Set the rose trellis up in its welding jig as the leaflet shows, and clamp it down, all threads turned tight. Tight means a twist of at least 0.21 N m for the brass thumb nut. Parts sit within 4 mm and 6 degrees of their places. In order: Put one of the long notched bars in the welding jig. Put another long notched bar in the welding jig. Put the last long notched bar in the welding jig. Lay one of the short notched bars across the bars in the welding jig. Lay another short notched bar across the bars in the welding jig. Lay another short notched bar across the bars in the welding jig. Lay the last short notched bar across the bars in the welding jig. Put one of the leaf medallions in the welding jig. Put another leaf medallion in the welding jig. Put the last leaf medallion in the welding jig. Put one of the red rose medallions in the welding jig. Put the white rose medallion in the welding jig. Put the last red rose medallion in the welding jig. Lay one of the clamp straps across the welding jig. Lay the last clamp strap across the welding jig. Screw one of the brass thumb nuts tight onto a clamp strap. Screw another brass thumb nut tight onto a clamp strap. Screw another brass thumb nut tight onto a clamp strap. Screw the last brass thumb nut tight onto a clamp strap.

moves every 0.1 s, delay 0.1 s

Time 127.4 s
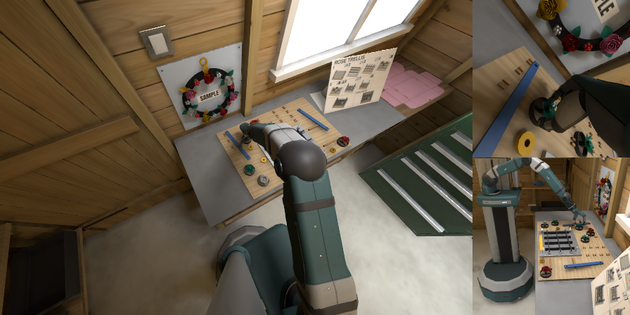C562 R513686378516598507461500592021t515522624i516572625m506544574e531574285 E563563

Rt500503500i500496500
Rt500504500i500496500
Rt500499500i500498500
Rt500504499i500496499m500500499
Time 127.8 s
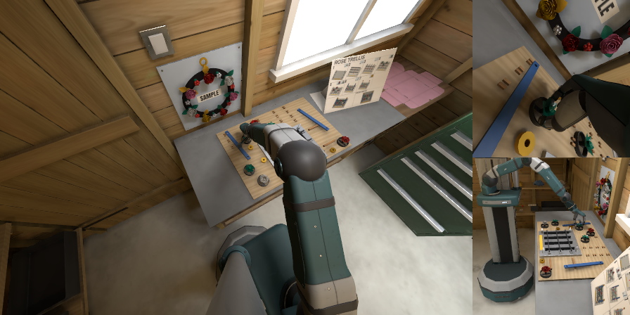C562 R513686378516598507461500592017t515524624i516569625m506544574e531574285 E563563

Rt501508498i501491498m500500497
Rt501511497i501490497
Rm500500497
Rt500508498i501492498m500500497
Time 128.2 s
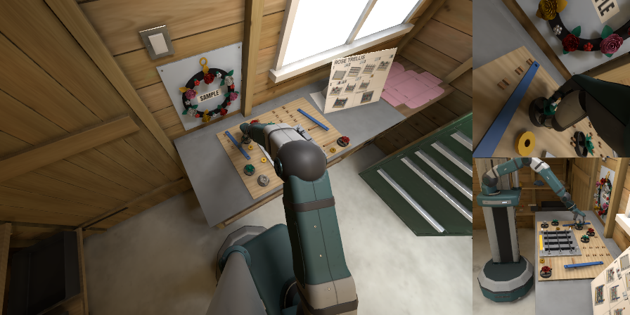C563 R513686378516598507461500592011t516528623i516564624m506544572e531574285 E563563

Rm500500497
Rm500500497
Rt500506499i500494499m500500497
Rt500507499m500500497
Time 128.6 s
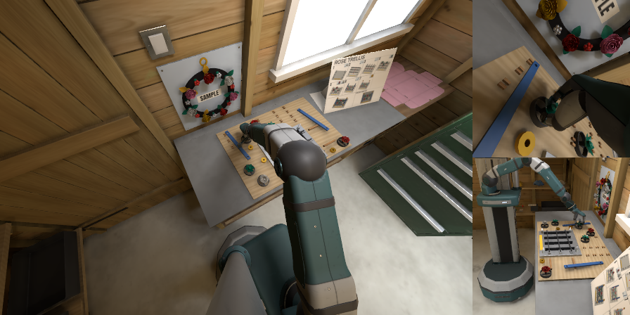C562 R513686378516598507461500592006t516531622i517561624m506544569e531574285 E563563

Rt500508499m500500497
Ri501492498m500500497
Rt501509498i501491497
Rm500501498
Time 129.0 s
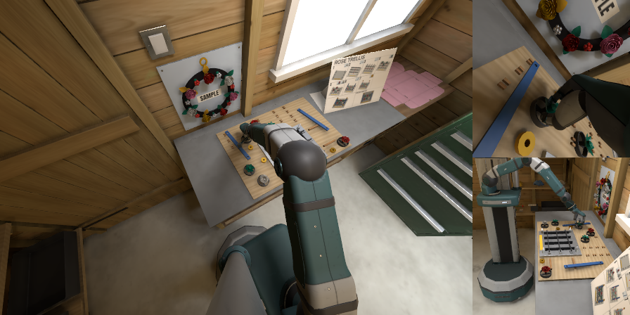C562 R513686378516598507461500592006t515532623i516561624m506544565e531574285 E563563

hold
hold
R500487500
R501473499
